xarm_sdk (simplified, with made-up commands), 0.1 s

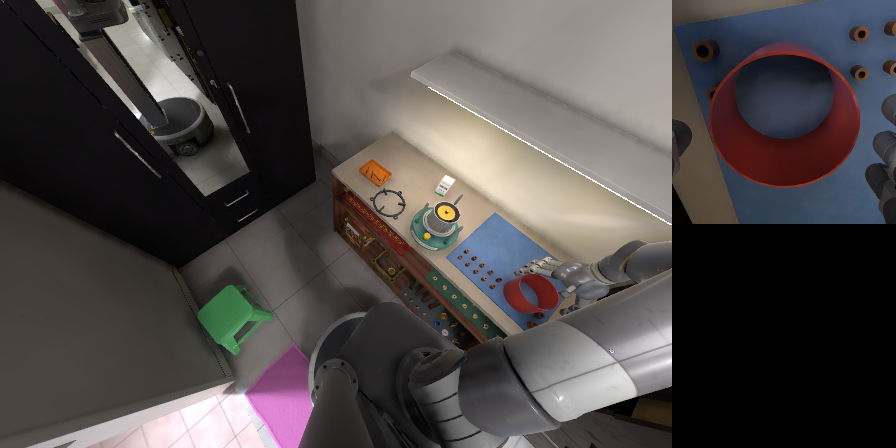R 576 -239 125, 0 0 -100, 41 91 0, 139, tips 0 -83 176, 30 80 179, 0 80 178, -30 80 178. Base. Camera -10 198 906, 37 30 -88, 64 -77 0
arm.set_servo_cartesian([576.3, -238.8, 124.9, -180.0, -0.1, 156.1])
arm.set_gripper_position(778)
arm.move_thumb(0.0, -82.6, 176.0)
arm.move_index(30.3, 79.8, 178.5)
arm.move_middle(0.0, 80.1, 178.5)
arm.move_ring(-30.3, 80.2, 178.1)
base.move(0.0, 0.0, 0.0)

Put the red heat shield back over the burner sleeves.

arm.set_servo_cartesian([576.4, -238.8, 105.8, -180.0, 0.0, 156.1])
arm.set_gripper_position(779)
arm.move_thumb(0.0, -82.4, 175.5)
arm.move_index(30.3, 80.2, 178.5)
arm.move_middle(0.0, 80.4, 178.4)
arm.move_ring(-30.3, 79.8, 177.8)
base.move(0.1, 0.0, 0.0)
